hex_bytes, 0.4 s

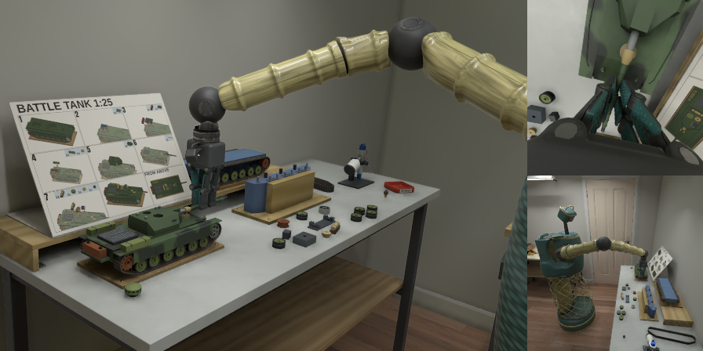R -116 409 1229, 0 100 1, -79 0 61, 11. Camera 512, 2 26 96, 100 -7 0

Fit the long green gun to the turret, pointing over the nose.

847805801800800800EB2
